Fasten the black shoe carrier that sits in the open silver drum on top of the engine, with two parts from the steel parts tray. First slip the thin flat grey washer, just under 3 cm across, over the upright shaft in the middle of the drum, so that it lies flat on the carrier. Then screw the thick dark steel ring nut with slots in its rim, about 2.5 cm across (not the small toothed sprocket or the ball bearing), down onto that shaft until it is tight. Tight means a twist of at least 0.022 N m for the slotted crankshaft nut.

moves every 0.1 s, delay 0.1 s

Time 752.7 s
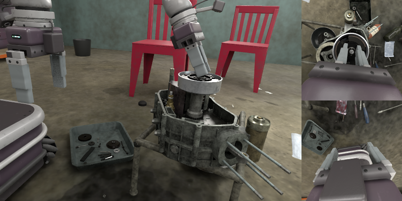C521 R444539353499600500479500402094e403426347 L536530384544587480458500409026e447458412

L499499500
hold
L499499500500500500488
hold
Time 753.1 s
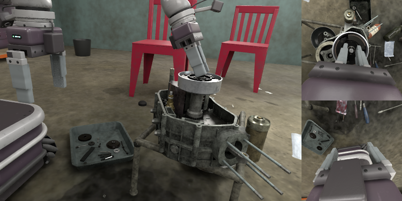C521 R444539353499600500479500402094e403426347 L536530384544587480458500409023e447458412

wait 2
L499499500500501500500
L499498499500507500500
L499498498500514500500
L499498498500517500500
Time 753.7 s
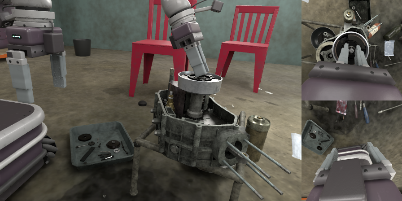C521 R444539353499600500479500402094e403426347 L536530384543587478455500411023e447458413

L499498498500518500500
L499498498500518499500
L499499499500517499500
L499499499500511500500
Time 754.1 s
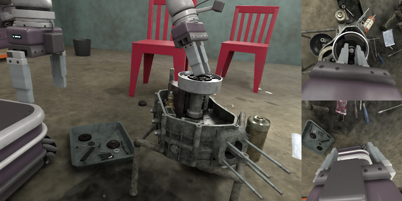C521 R444539353499600500479500402094e403426347 L536530383536588468434500425022e449463416

hold
hold
L499499499
hold
L499499499500500499512
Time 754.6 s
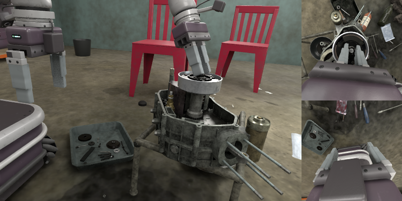C521 R444539353499600500479500402094e403426347 L536530383533588465427500432022e450466417

hold
L499499500
hold
L499498501
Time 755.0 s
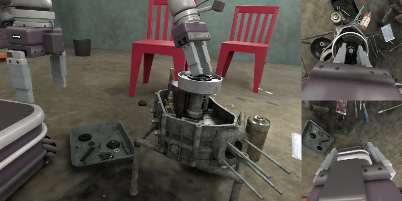C521 R444539353499600500479500402094e403426347 L536530383534587465427501432034e450466417

L498493502
L497486503500500500511
L495477504
L494473505500500501518
